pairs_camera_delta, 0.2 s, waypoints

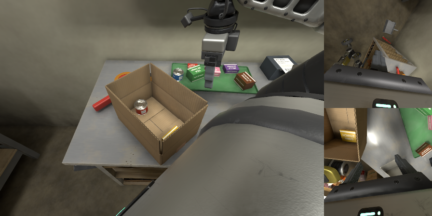R 149 -102 423, 16 66 74, 43 -72 55, 93. L -494 195 162, -6 38 92, -22 -91 36, 0. Base. Head -43 53. Camera 1339, 0 -60 -80

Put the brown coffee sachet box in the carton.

R: position x=+44 y=-22 z=+28 rotation rx=+0.7 ry=-5.7 rz=-5.0 | L: position x=+0 y=+0 z=+0 rotation rx=+0.0 ry=+0.0 rz=+0.0 grip=+1 | base forward=+0 left=+0 turn_left=+0.0 | head pan=+0.1 tilt=+0.0
